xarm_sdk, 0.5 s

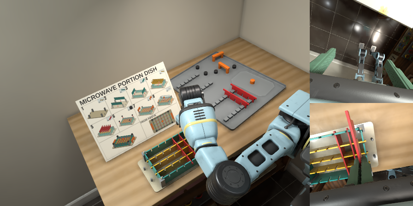R 266 -532 115, -1 -1 -100, -99 15 1, 3. L 387 193 247, 0 0 -100, 0 -100 0, 110. Base. Camera 695 -97 905, -39 -60 -70, -76 64 -13
right.set_servo_cartesian([265.5, -532.2, 115.2, 179.4, -0.6, -98.5])
right.set_gripper_position(26)
left.set_servo_cartesian([386.9, 192.9, 246.6, 179.9, 0.1, 0.0])
left.set_gripper_position(850)
base.move(0.0, 0.0, 0.0)

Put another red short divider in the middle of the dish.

right.set_servo_cartesian([358.9, -524.6, 103.9, 179.9, -0.5, -99.6])
right.set_gripper_position(2)
left.set_servo_cartesian([386.7, 192.9, 247.5, 179.9, 0.0, 0.0])
base.move(0.2, -0.1, 0.0)
